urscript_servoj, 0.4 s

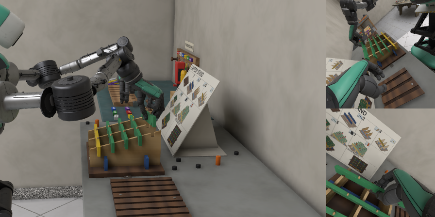R joints 112 35 -83 99 64 -82 71, 609 -62 151, 1 9 -100, 100 -9 0, 5, tips 14 35 124, 24 56 125, 6 55 125, -10 42 56, -22 42 51. L joints 91 44 -49 66 104 -104 -69, 586 255 140, 0 0 -100, 9 100 0, 18, tips 15 -31 124, 23 -64 126, 6 -63 125, -10 -40 66, -22 -39 59. Torso joints 147. Base. Camera 227 -1507 531, 28 93 -23, 96 -28 3
servoj([1.9498, 0.6099, -1.4515, 1.7214, 1.1212, -1.4306, 1.2419]) # right
rq_move(241) # right
set_thumb([0.014, 0.035, 0.124]) # right
set_index([0.024, 0.056, 0.125]) # right
set_middle([0.006, 0.055, 0.125]) # right
set_ring([-0.010, 0.042, 0.056]) # right
set_little([-0.022, 0.042, 0.051]) # right
servoj([1.5931, 0.7601, -0.8623, 1.1541, 1.8231, -1.8075, -1.1960]) # left
rq_move(207) # left
set_thumb([0.015, -0.031, 0.124]) # left
set_index([0.023, -0.064, 0.126]) # left
set_middle([0.006, -0.063, 0.125]) # left
set_ring([-0.010, -0.040, 0.066]) # left
set_little([-0.022, -0.039, 0.059]) # left
set_torso([0.147])
set_base([0.000, 0.000, 0.0000])

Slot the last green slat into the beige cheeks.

servoj([1.8856, 0.6888, -1.4181, 1.7873, 1.0990, -1.3199, 1.2968]) # right
rq_move(255) # right
set_thumb([0.014, 0.042, 0.122]) # right
set_index([0.023, 0.052, 0.124]) # right
set_middle([0.006, 0.052, 0.124]) # right
set_ring([-0.010, 0.043, 0.056]) # right
set_little([-0.021, 0.041, 0.052]) # right
servoj([1.5925, 0.7609, -0.8619, 1.1524, 1.8236, -1.8079, -1.1984]) # left
rq_move(208) # left
set_thumb([0.015, -0.030, 0.124]) # left
set_index([0.023, -0.063, 0.125]) # left
set_ring([-0.010, -0.040, 0.065]) # left
set_base([0.000, 0.000, -0.0003])
